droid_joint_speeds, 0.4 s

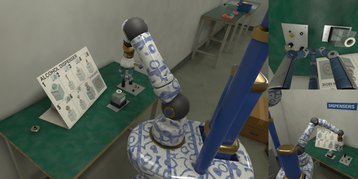R joints 31 41 -44 96 34 56 -121, 291 -432 123, 0 0 -100, 83 56 0, 9, tips 0 -13 147, 10 7 147, -10 6 146. Torso joints 533. Base. Camera 226 635 792, 1 -82 -57, -99 -8 10

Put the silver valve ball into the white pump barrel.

[-0.63, -0.46, -0.16, 0.55, -0.23, -0.17, 0.17, 1.00, 0.000, 0.000, -0.002, 0.000, 0.000, 0.000, 0.000, 0.000, 0.000, -0.001, 0.000, 0.000, 0.000]
